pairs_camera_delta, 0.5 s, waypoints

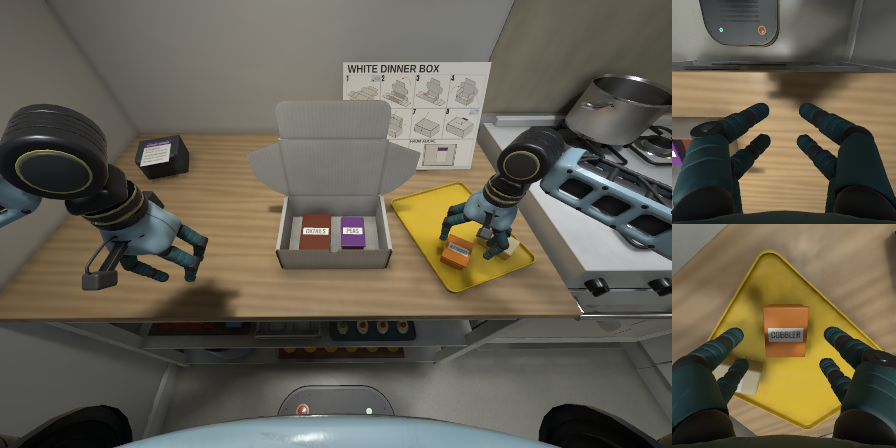R 292 33 544, 0 62 79, -86 -41 32, 77, tips 18 -47 131, 19 46 131, -19 46 131, -19 -47 131. L -258 68 405, 0 61 79, -100 1 0, 28, tips 19 22 131, 19 -22 131, -19 -22 131, -19 22 131. Base. Head 0 52. Camera 1372, 0 -61 -79

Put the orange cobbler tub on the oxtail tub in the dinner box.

R: position x=-1 y=+31 z=+40 grip=-2 thumb thumb_x=+0 thumb_y=+3 thumb_z=+0 index index_x=+0 index_y=-3 index_z=+0 middle middle_x=+0 middle_y=-2 middle_z=+0 ring ring_x=+0 ring_y=+3 ring_z=+0 | L: position x=+0 y=+0 z=+0 rotation rx=+0.0 ry=+0.1 rz=-0.1 grip=+1 index index_x=+0 index_y=+0 index_z=+0 middle middle_x=+0 middle_y=+0 middle_z=+0 ring ring_x=+0 ring_y=+0 ring_z=+0 | base forward=+0 left=+0 turn_left=+0.0
